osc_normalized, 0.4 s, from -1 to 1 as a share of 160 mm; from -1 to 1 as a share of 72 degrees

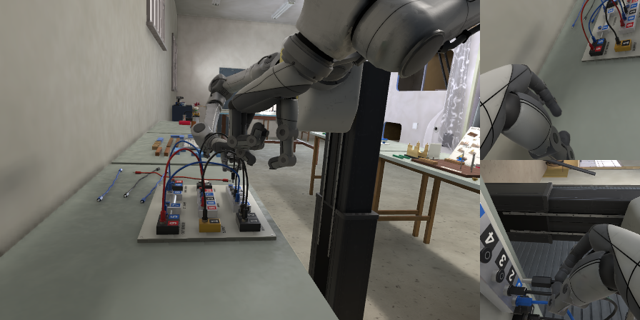R 257 -143 134, -2 82 -57, -98 10 18, 0, tips 18 43 123, 19 59 125, 7 48 68, -11 47 60. L 315 535 303, 0 0 -100, -70 71 0, 12, tips 16 -31 122, 18 -71 123, 6 -47 80, -11 -44 71. Base. Camera 420 973 400, -16 -97 -20, -99 15 5

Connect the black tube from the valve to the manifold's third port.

[-0.027, 0.021, -0.119, 0.010, 0.000, -0.012, 1.00, 0.000, 0.000, 0.000, 0.000, 0.000, 0.000, 0.000, 0.000, 0.000, 0.000, 0.000, 0.000, 0.000, 0.000, 0.000, 0.000, 0.000, 0.000, 0.76, 0.000, 0.000, 0.000, 0.000, 0.000, 0.000, 0.000, 0.000, 0.000, 0.000, 0.000, 0.000, 0.000, 0.000, 0.000]
